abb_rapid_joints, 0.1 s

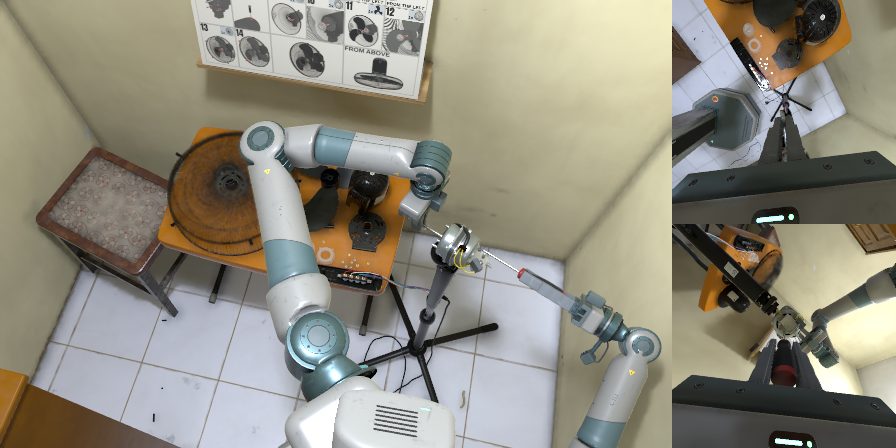R joints 42 -1 -30 76 -73 82 168, 561 182 994, -38 92 0, -53 -22 82, 29. L joints 81 77 -70 127 -85 100 -18, 440 419 987, 0 0 -100, 92 38 0, 7. Torso joints 679. Base. Camera -14 -29 2259, 21 39 -90, 85 -52 -3
T_ROB_R: MoveAbsJ [41.8,-0.7,-29.7,76.3,-73.2,81.5,168.1], vmax, fine, tool0;
T_ROB_R: g_MoveTo 28.9;
T_ROB_L: MoveAbsJ [81.2,76.9,-70.1,126.6,-85.0,100.1,-17.6], vmax, fine, tool0;
T_ROB_L: g_MoveTo 7.2;
Set_torso [678.7];
Set_base [0.0,0.0,0.0];

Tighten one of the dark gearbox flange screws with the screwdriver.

T_ROB_R: MoveAbsJ [41.2,-1.7,-27.2,76.2,-75.1,83.7,147.0], vmax, fine, tool0;
T_ROB_R: g_MoveTo 19.1;
T_ROB_L: MoveAbsJ [81.2,76.8,-70.1,126.6,-85.1,100.2,-17.5], vmax, fine, tool0;
T_ROB_L: g_MoveTo 0.1;
